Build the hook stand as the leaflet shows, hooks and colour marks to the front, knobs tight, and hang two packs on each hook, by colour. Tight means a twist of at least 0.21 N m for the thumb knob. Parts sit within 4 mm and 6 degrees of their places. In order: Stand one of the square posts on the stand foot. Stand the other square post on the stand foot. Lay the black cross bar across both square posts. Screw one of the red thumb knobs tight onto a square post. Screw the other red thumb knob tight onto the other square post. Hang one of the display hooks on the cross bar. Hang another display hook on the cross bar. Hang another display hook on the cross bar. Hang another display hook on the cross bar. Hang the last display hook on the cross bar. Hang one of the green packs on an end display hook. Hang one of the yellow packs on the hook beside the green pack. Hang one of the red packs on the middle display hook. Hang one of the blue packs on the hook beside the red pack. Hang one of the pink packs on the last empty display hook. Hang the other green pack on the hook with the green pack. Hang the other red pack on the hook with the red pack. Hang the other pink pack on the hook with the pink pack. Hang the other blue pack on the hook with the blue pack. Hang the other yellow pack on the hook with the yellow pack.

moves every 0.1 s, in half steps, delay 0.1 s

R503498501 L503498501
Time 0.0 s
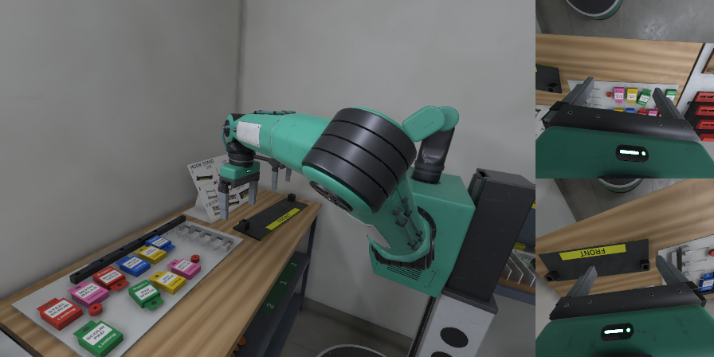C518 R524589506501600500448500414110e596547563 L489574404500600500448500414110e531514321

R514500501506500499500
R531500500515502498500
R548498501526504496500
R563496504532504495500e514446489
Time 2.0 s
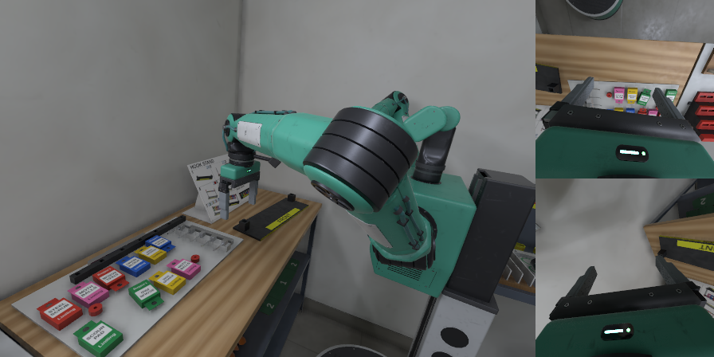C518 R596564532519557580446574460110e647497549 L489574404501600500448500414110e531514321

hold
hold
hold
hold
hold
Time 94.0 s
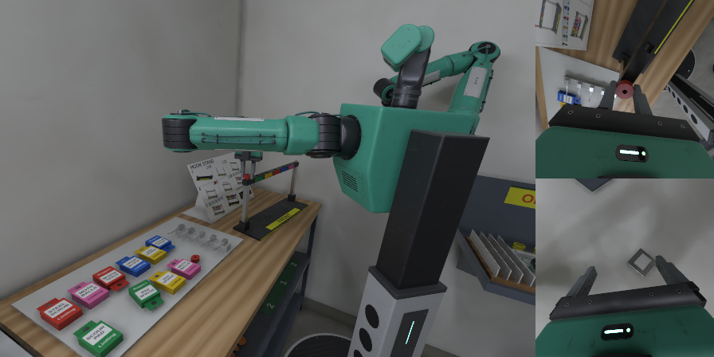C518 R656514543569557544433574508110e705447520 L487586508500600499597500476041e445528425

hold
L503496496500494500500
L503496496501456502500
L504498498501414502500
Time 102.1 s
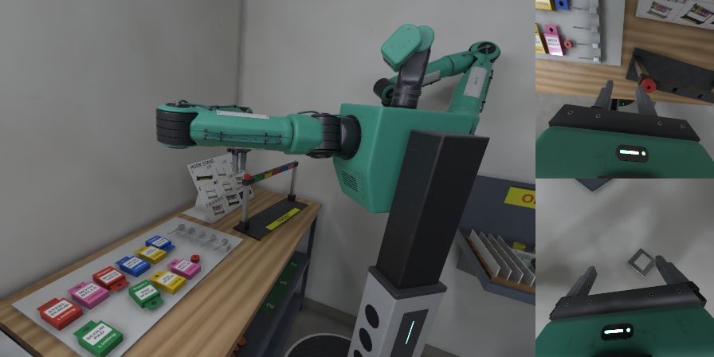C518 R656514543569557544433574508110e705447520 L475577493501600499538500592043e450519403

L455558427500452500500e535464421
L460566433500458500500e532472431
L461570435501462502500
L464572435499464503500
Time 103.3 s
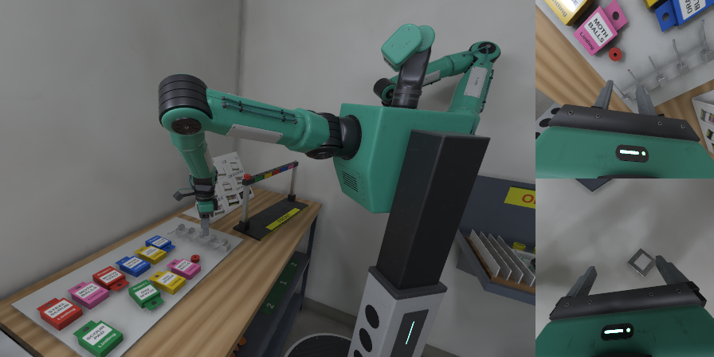C518 R656514543569557544433574508110e705447520 L453627451501600499460501592043e460507385

L479566455498480501500e488516515
L485548467501484502500e491516514
L493530479501490502500
L499512489
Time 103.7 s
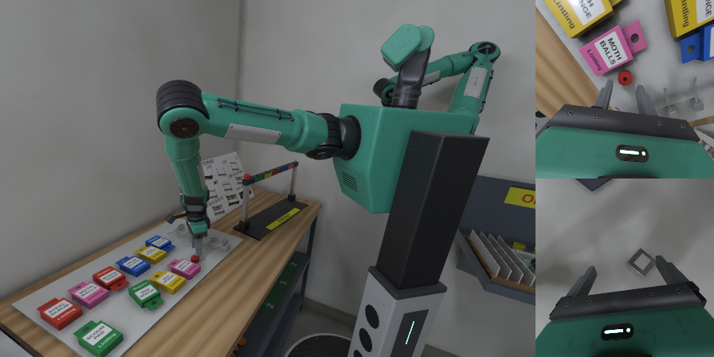C518 R656514543569557544433574508110e705447520 L449639444501600499450501586043e458510387

hold
hold
hold
L498508501500506500500
L496520502500512500500
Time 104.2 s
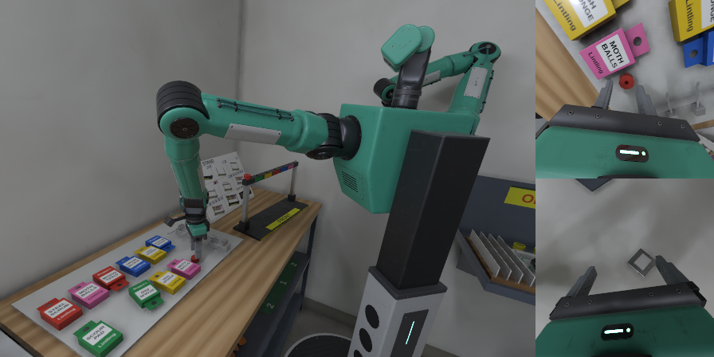C518 R656514543569557544433574508110e705447520 L449640443500600499449501586043e458510388

L499526503500510500500
L502528499
L504522498
L502514499500500500500
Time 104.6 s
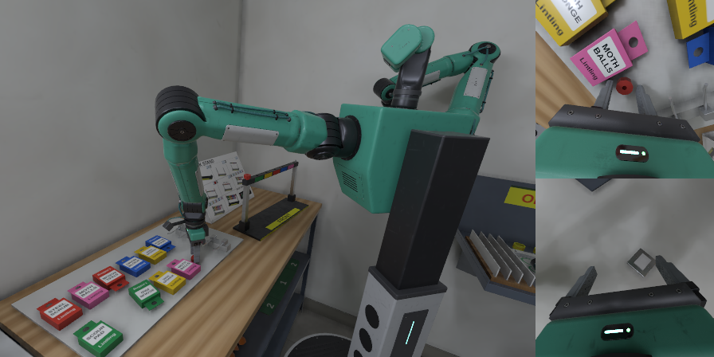C518 R656514543569557544433574508110e705447520 L448645444501600499454501589043e455513392

L502506499
hold
hold
hold
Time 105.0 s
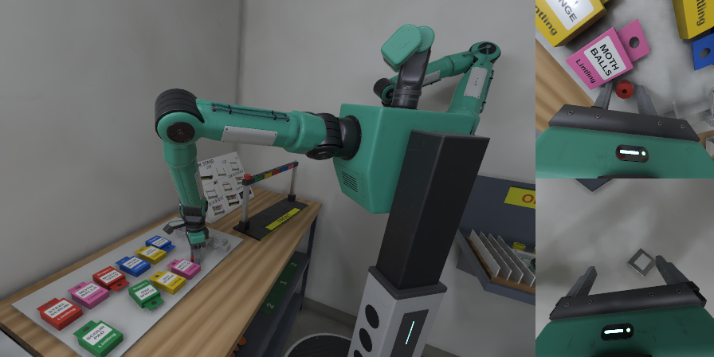C518 R656514543569557544433574508110e705447520 L448648444501600499454501589043e454514394

L502498499500500500460
L502498499500500500460
L502496499500500500460
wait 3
L504498498500500500490
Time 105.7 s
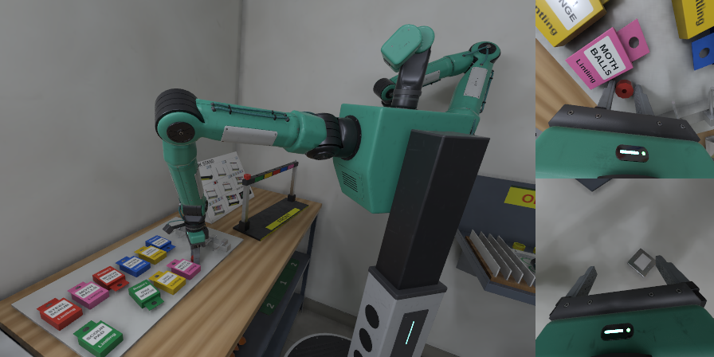C518 R656514543569557544433574508110e705447520 L448647444501600499454501589031e455514394

L504498498500500500490
L502490499500500500490
L502472499
L501452506500498500500
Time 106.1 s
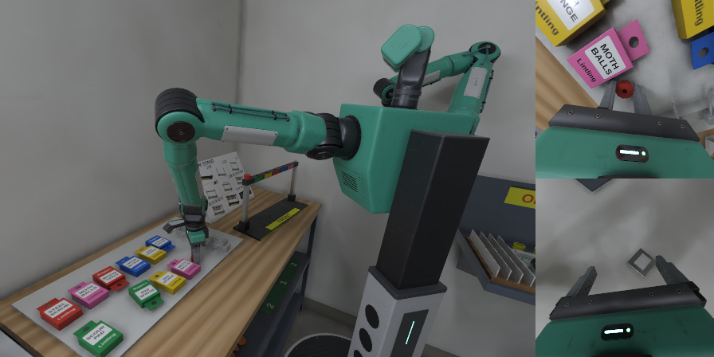C518 R656514543569557544433574508110e705447520 L448645444501600499454502589031e455513392

L499434516501492502500
L499424537500484500500e516486471
L496424561500474500500e509502482
L494428575500468500500
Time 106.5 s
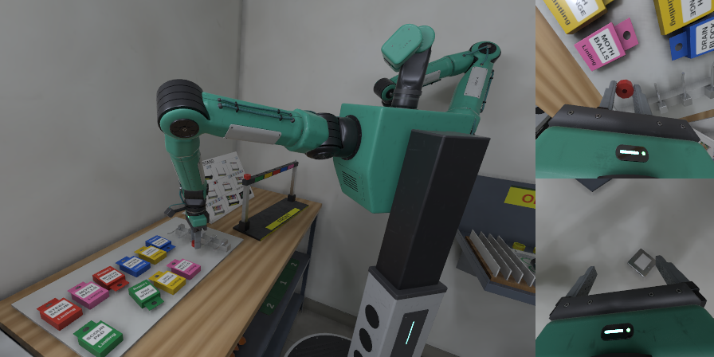C518 R656514543569557544433574508110e705447520 L448632450501600499447501585031e459509387

L497432581500466500500
L501432583500466500500
L504434586500464500500
L509436586500464500500
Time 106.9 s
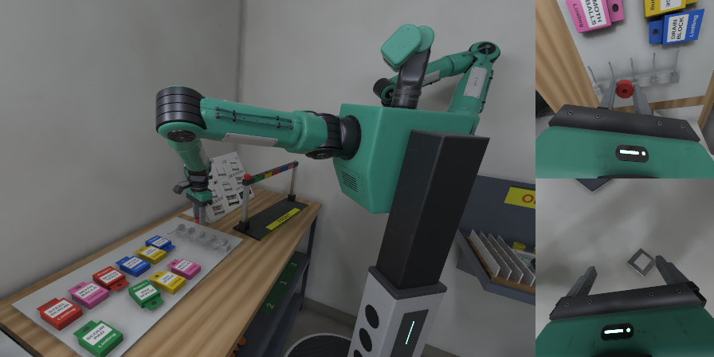C518 R656514543569557544433574508110e705447520 L446617468501600499427501568031e457512389

L513438586500464500500
L519442587500464500500
L524446589501464502500
L528450587501464502500
